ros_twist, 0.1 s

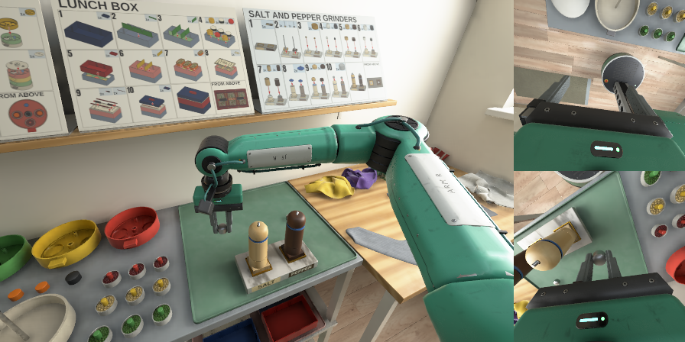R 550 -101 161, 0 -1 -100, 29 96 0, 25. L 336 383 336, 0 0 -100, 0 -100 0, 110. Base. Head -22 30. Camera 139 -32 568, 80 -32 -50, -37 -93 0

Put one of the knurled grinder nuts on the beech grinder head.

right_twist: {linear: {x: -0.046, y: -0.083, z: 0.074}, angular: {x: 0.00, y: 0.05, z: 1.95}}
right_gripper: {position: 0.000}
left_twist: {linear: {x: 0.000, y: 0.000, z: 0.000}, angular: {x: 0.00, y: 0.00, z: 0.00}}
left_gripper: {position: 0.110}
cmd_vel: {linear: {x: 0.000, y: 0.000}, angular: {z: 0.00}}
head: {pan: 0.00, tilt: 0.00}
